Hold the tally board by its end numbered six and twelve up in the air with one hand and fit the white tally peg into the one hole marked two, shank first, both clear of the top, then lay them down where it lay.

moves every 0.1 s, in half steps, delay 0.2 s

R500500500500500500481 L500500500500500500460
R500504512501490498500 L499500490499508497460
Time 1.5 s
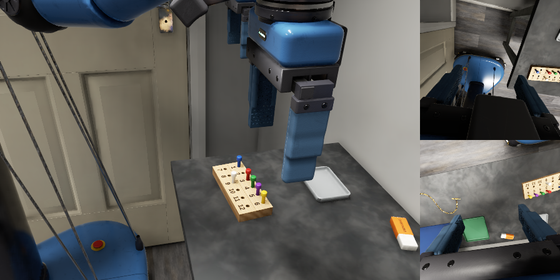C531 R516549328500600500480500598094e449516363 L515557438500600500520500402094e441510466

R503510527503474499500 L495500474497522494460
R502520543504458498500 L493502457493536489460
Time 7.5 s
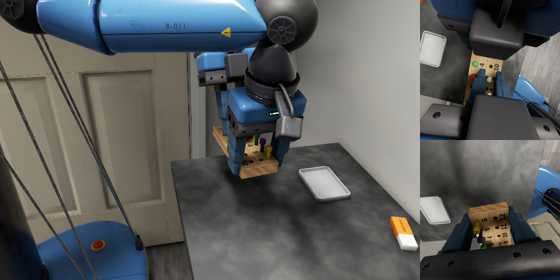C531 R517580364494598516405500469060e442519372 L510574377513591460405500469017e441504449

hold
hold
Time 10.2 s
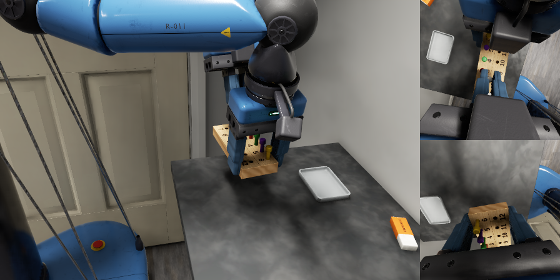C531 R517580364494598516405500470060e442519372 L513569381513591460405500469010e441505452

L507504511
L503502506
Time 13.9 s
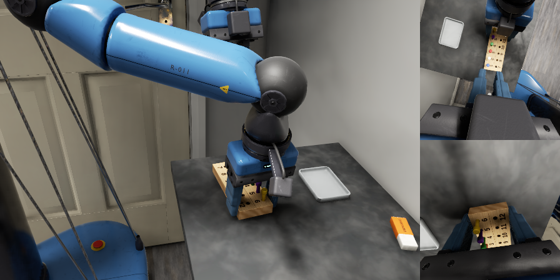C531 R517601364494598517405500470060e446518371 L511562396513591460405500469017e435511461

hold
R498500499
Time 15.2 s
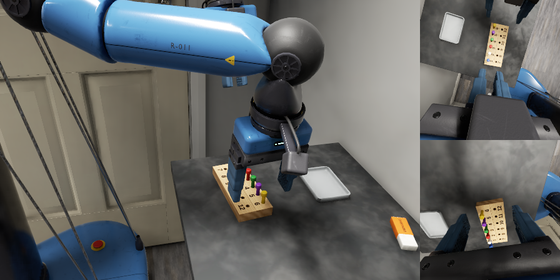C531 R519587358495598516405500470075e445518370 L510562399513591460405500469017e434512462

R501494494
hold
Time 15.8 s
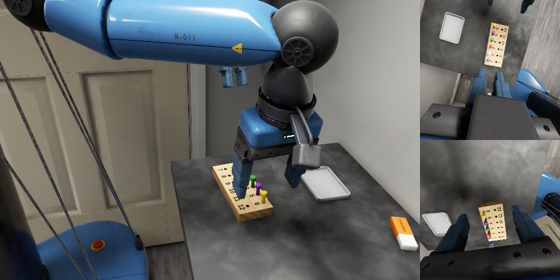C531 R520583354494598517405500470075e447517369 L510562399513591460405500469017e434512462

hold
hold
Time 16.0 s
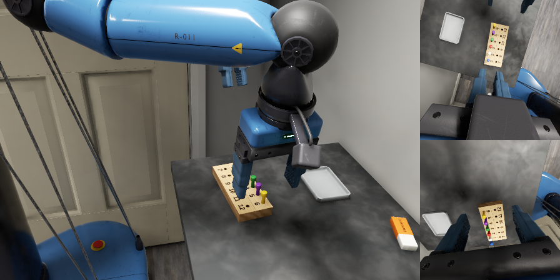C531 R520583354494598517405500470075e447517369 L510562399513591460405500469017e434512462

hold
hold
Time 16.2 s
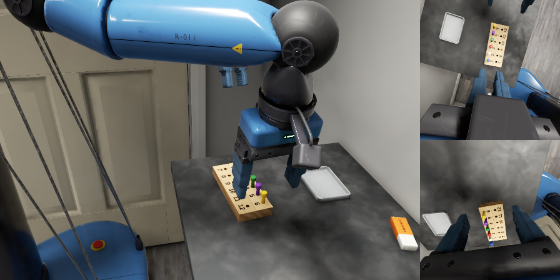C531 R520583354494598517405500470075e447517369 L510562398513591460405500469017e434512462

done
